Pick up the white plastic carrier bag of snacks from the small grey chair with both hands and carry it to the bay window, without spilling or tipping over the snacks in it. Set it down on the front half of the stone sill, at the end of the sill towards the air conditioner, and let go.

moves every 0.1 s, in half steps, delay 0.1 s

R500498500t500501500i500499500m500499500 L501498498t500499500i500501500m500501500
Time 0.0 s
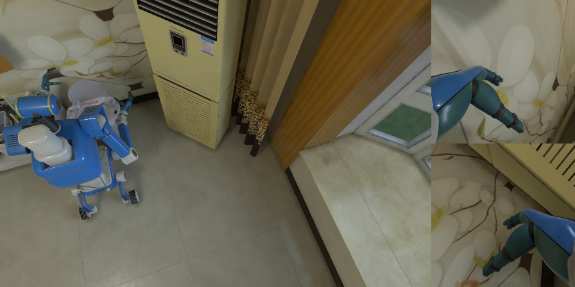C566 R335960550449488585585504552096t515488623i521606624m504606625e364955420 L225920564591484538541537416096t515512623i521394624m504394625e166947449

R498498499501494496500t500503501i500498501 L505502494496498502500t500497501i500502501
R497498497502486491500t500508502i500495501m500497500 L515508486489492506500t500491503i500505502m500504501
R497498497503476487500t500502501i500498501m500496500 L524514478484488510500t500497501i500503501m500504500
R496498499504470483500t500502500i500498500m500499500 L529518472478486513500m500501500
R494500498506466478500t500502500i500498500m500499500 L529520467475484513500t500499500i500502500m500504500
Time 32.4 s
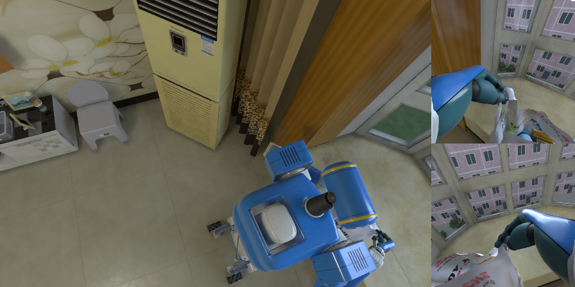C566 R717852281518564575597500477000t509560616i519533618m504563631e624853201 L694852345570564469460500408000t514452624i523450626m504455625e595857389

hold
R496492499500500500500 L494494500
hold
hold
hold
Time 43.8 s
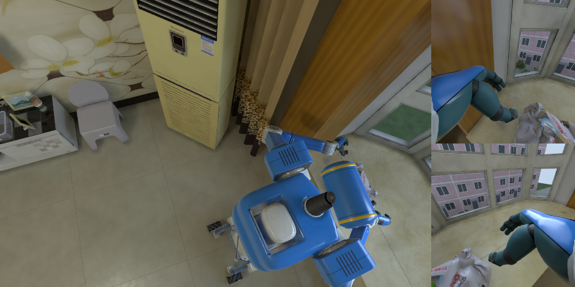C566 R741882310538574555582500443059t515510624i521584625m504584625e661859226 L712882405563574476464500407060t515491624i521416625m504416625e591842408

R500498500
hold
hold
hold
hold
hold
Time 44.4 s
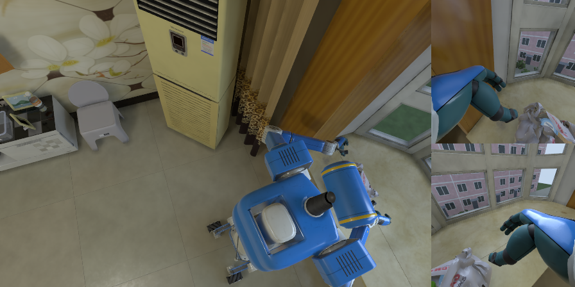C566 R742882310538574555582500443059t515510624i521584625m504584625e661859226 L712882405563574476464500407060t515491624i521416625m504416625e591842408

hold
hold
hold
hold
hold
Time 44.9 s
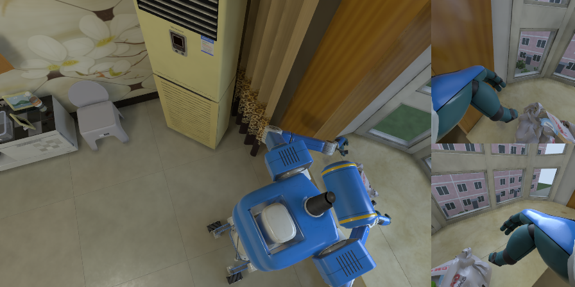C566 R742882310538574555582500443059t515510624i521584625m504584625e661859226 L712882405562574476464500407060t515491624i521416625m504416625e591842408

hold
hold
hold
hold
hold
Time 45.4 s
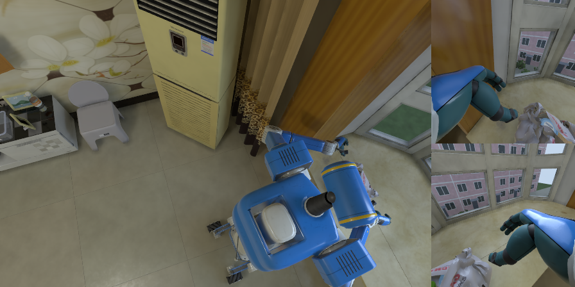C566 R742882310538574555582500443059t515510624i521584625m504584625e661859226 L712882405563574476464500407060t515491624i521416625m504416625e591842408

done
